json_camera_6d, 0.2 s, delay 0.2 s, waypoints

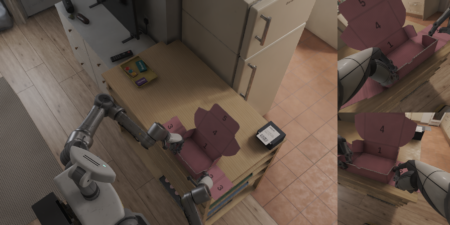R 147 369 1748, -40 25 88, 78 -41 47, 0, tips 27 85 102, 30 117 132, 6 43 71, -11 40 64. L 44 221 1851, 0 73 68, -89 31 -33, 0, tips 17 -41 134, 26 -55 136, 5 -52 132, -11 -47 60. Base. Camera 2549, -2 -55 -84
{"right": {"position": [0.147, 0.369, 1.748], "rotation": [-0.480, -0.877, 0.034, 0.780, -0.409, 0.473], "gripper": 0.000, "thumb": [0.027, 0.085, 0.102], "index": [0.030, 0.117, 0.132], "middle": [0.006, 0.043, 0.071], "ring": [-0.011, 0.040, 0.064]}, "left": {"position": [0.044, 0.221, 1.851], "rotation": [0.448, 0.609, -0.655, -0.894, 0.308, -0.325], "gripper": 0.000, "thumb": [0.017, -0.041, 0.134], "index": [0.026, -0.055, 0.136], "middle": [0.005, -0.052, 0.132], "ring": [-0.011, -0.047, 0.060]}, "base": [0.000, 0.000, 0.000]}

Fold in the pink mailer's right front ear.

{"right": {"position": [0.102, 0.340, 1.768], "rotation": [-0.473, -0.881, 0.029, 0.787, -0.408, 0.463], "gripper": 0.000, "thumb": [0.028, 0.085, 0.102], "index": [0.032, 0.118, 0.131], "middle": [0.006, 0.043, 0.069], "ring": [-0.011, 0.040, 0.064]}, "left": {"position": [0.043, 0.229, 1.860], "rotation": [0.441, 0.614, -0.655, -0.897, 0.299, -0.324], "gripper": 0.000, "thumb": [0.023, -0.084, 0.110], "index": [0.018, -0.031, 0.124], "middle": [0.005, -0.040, 0.124], "ring": [-0.011, -0.047, 0.060]}, "base": [0.000, 0.000, 0.000]}
